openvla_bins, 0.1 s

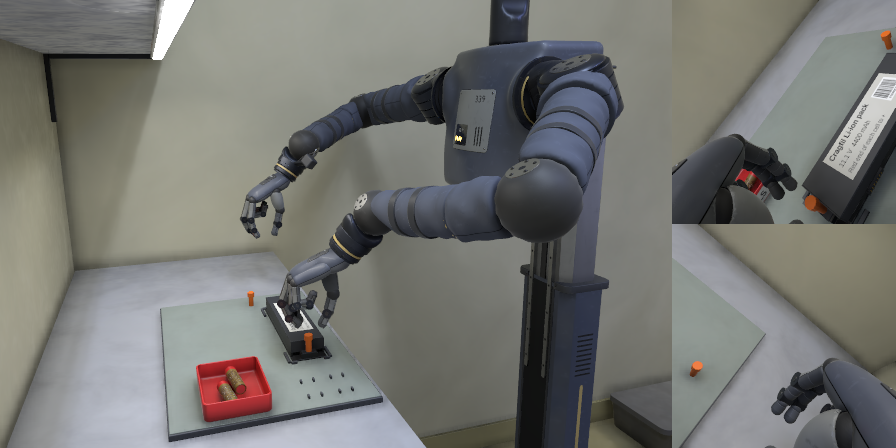R -167 16 1353, 1 97 23, -94 8 -33, 28, tips 15 25 125, 23 68 126, 6 68 125, -10 40 66, -21 39 60. L -44 163 984, -3 98 21, 99 6 -12, 26, tips 15 -27 124, 24 -67 126, 7 -67 125, -10 -40 66, -21 -39 60. Base. Camera 477, -1 -97 -23

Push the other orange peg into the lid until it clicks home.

126 139 115 127 116 127 73 128 128 128 128 128 128 128 128 128 128 128 128 128 128 128 132 125 117 128 119 124 142 128 135 128 128 122 128 128 121 128 128 128 128 128 128 128 128 128 128
